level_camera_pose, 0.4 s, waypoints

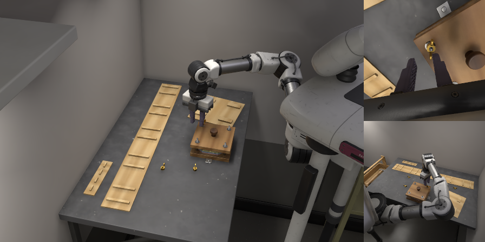R 69 902 1209, 1 100 0, 85 0 -52, 29. Base. Camera 987, 1 60 80, 100 -1 0
R517726552501600500585500448029 B500500500

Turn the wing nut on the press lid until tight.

R517726560500600500592500462028
